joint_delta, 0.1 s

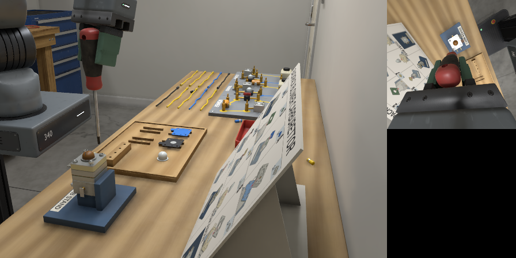R joints 27 13 97 -18 70 93, 426 -247 1107, -11 -27 -96, -92 40 0, 32. Torso joints 504. Base. Camera 707 -832 1221, -18 92 -36, 98 20 1

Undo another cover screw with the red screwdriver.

R501555427523596761468 B500500500
